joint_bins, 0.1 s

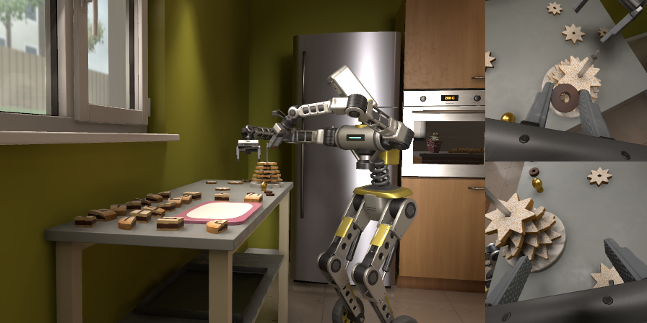R joints 96 88 -91 85 -48 73 -65, 446 -428 956, 40 62 -68, 84 -55 -1, 98. L joints 118 -3 -105 74 -51 42 -12, 446 -216 1031, 12 -66 -74, -98 -18 0, 34. Torso joints 317. Base. Camera 1834 1615 1072, -55 -83 -5, -83 55 1

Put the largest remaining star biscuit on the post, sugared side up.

120 115 125 98 140 139 103 227 132 126 131 126 130 131 130 74 128 128 128 128
